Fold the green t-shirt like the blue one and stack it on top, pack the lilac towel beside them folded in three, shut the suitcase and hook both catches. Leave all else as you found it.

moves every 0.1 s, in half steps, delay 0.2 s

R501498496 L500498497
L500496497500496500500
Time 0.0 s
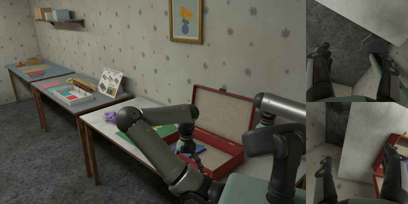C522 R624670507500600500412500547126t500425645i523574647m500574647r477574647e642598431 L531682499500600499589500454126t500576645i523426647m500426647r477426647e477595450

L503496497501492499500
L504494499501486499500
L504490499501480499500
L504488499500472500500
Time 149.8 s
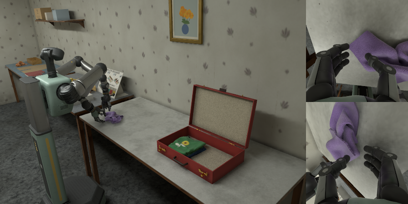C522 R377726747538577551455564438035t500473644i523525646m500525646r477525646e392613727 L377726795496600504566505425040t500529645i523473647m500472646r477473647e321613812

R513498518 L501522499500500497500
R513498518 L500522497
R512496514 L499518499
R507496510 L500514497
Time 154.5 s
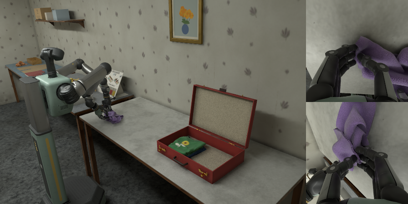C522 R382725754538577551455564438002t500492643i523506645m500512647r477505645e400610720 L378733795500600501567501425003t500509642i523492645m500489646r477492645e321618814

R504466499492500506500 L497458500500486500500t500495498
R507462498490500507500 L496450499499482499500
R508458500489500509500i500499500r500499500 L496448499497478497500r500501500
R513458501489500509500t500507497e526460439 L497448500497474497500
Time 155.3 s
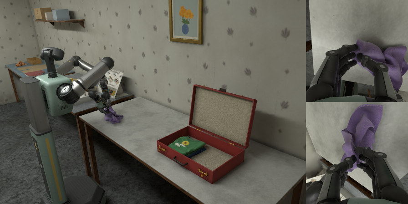C522 R386711754530586541449551431002t500492643i523504645m500512647r477504645e410595699 L377716795503600499585497448002t500508642i523493645m500489646r477494645e311609817

R517464502490500507500m500491497 L494458497497470494500
R520466502490500507500 L494460500497470494500m500507498
R520468502490500507500 L494462500499468496500t500495499
R521470504490500507500 L493466499499468496500i500501500
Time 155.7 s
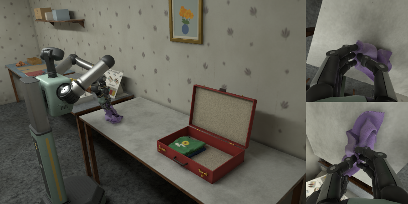C522 R390703755525591534446543427002t500493643i523504645m500512647r477504645e413591689 L376707795508600499595492469002t500508642i523493645m500489646r477494645e305606819

R521472504492500506500i500499500 L494468500498470493500
R518476504493500504500 L496474499497474494500t500495498i500502500r500501500
R514482503494500506500 L496480499499480496500i500503499m500508498r500502500
R511488503496502504500 L496486499500486497500t500494498
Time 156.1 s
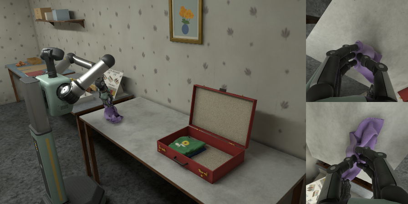C522 R395697756521594528445535424002t500493643i523504645m500512647r477504645e414589684 L375700795513599500599487492001t500507643i523493645m500489647r477495645e300605820

R508492500496502501500 L497490497500490500500
L499496499500494500500m500508497
R500498500 Lt500493497m500509497r500501499
Li500503499
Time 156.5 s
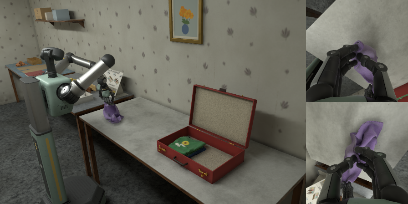C522 R397695756518595524443531424002t500493643i523503645m500512647r477504645e415589683 L375697795514599500599486502000t500507643i523494645m500489647r477496645e299604820

hold
Lr500501500
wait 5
R501492499 L499490499500496497500
R504484499501500501500 L497482497500492497500
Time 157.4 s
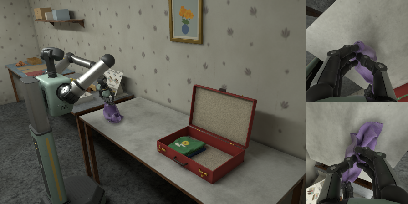C522 R397695757519595524443531424002t500493643i523503645m500512647r477504645e415589683 L375698796514599500599486503000t500507643i523495645m500489648r477497644e299604821

R507476498501502501500e498488484 L499472496501488496500
R510468498501504501500 L499464496501486496500
R514460500501504501500 L499454496501480493500
R518454501501504501500 L499448496500476492500
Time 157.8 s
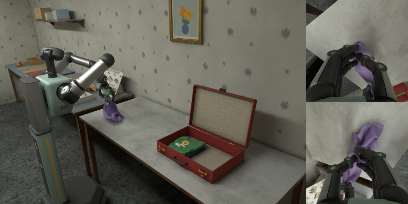C522 R399691757518595525442531424002t500493643i523503645m500512647r477504645e414586680 L375692795517599502598483511000t500507643i523495645m500489648r477498644e297602820

R518450501501504501500 L500446497501476490500e484474490
R516448501501504501500 L499444496503476491500
R516448501503504503500 L500444494501476493500
R516448501503504503500 L500444494500476492500e487466485
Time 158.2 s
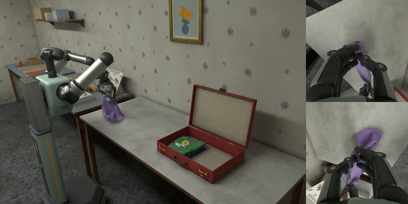C522 R402682757518595525440531426002t500493643i523503645m500512647r477504645e414584675 L375683795522597506594477526000t500507643i523495645m500490648r477498644e294598820

R517448502501504501500 L499442496500476492500e484456476
R516446504501504501500 L499442496503476491500e485460478
R514444503503504500500 L500442497503484491500e490472482
R514444503504502496500 L504442499504494493500e488466478
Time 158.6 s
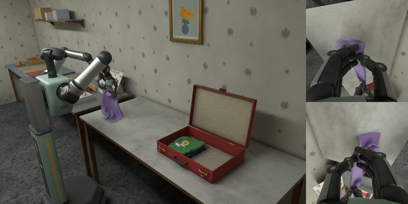C522 R406669758517595526437531429002t500493643i523503645m500512647r477504645e412580669 L375669795527595512585470544000t500507643i523495645m500490648r477498644e289589815

R516442504506500494500 L509440503506498494500e487458471
R513440504506500494500 L510440504506500494500e490464473
R513440504504500493500 L510440507506500494500
R513440504504500493500e479478491 L513438510506500494500
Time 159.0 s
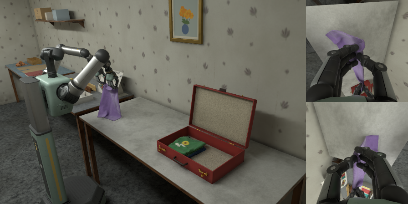C522 R410657759520593530437535431002t500493643i523503645m500512647r477504645e409576665 L377657795531594516582465545000t500507643i523495645m500490648r477498644e286581809

R514440505506500494500e479480491 L514440511506500494500
R513440504506500494500 L513442510504500496500
R514438505506500494500 L514440508506500494500e494470469
R513440507506500494500 L514440508506500494500e491464463
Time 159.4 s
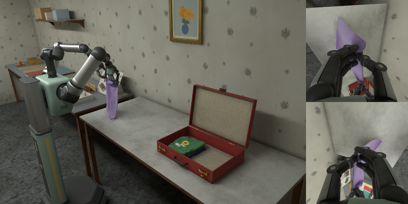C522 R413644761524591533439540432002t500493643i523503645m500512647r477504645e404572662 L380644798535592519580460544000t500507643i523495645m500490648r477498644e285577806

R513442507504500496500t500507497 L513440507506500494500e495474470
R513440507503500494500 L511440508504500496500e501482479
R513442510504502493500 L513442510504500496500e505484480
R512442511506502494500r500499500 L513442510506500494500e505484480
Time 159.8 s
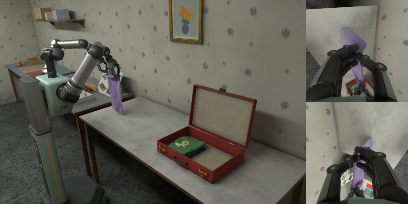C522 R417631763527589536441545433002t500493643i523503645m500512647r477504645e400568662 L384631800538590523579456542000t500507643i523495645m500490648r477498644e283570799

R511452508504500496500 L510452507504500496500e504488482
R511458505503500497500 L509458505504500496500
R507468504503500497500 L507468504
R503478503 L506478503
